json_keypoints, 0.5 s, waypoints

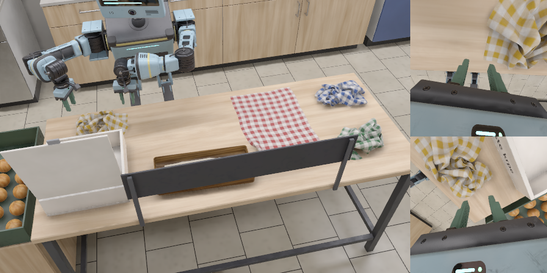R 493 -377 203, 0 1 -100, 92 -39 0, 42. L 399 -119 99, 2 -2 -100, -16 -99 1, 41. Base. Camera 1986 21 1386, -69 11 -71, 19 98 -3
{"right": {"points": [492.4, -378.8, 322.7, 464.2, -365.1, 202.8, 521.3, -389.1, 202.6]}, "left": {"points": [397.3, -116.8, 218.9, 394.4, -148.9, 99.3, 404.4, -88.5, 98.5]}, "base": [0.0, 0.0, 0.000]}

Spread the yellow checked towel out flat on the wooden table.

{"right": {"points": [495.4, -382.2, 323.5, 466.2, -372.3, 203.5, 525.9, -388.5, 203.6]}, "left": {"points": [398.2, -159.0, 184.9, 397.9, -188.9, 64.7, 398.0, -127.8, 65.0]}}
